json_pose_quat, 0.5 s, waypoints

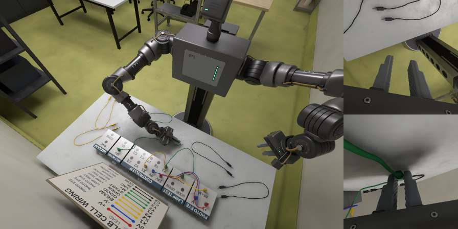R 424 26 16, -14 80 -58, -98 -18 0, 13. L 407 395 334, -19 -20 -96, -50 -82 27, 26. Base. Camera 787 137 946, -49 -22 -84, -45 89 3
{"right": {"position": [0.424, 0.026, 0.016], "rotation": [0.295, -0.682, 0.570, 0.351], "gripper": 0.013}, "left": {"position": [0.407, 0.395, 0.334], "rotation": [0.125, 0.953, -0.270, -0.064], "gripper": 0.026}, "base": [0.000, 0.000, 0.000]}

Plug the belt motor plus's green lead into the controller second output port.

{"right": {"position": [0.424, 0.004, 0.146], "rotation": [0.296, -0.682, 0.569, 0.351], "gripper": 0.000}, "left": {"rotation": [0.127, 0.952, -0.271, -0.063]}, "base": [0.000, 0.000, 0.001]}
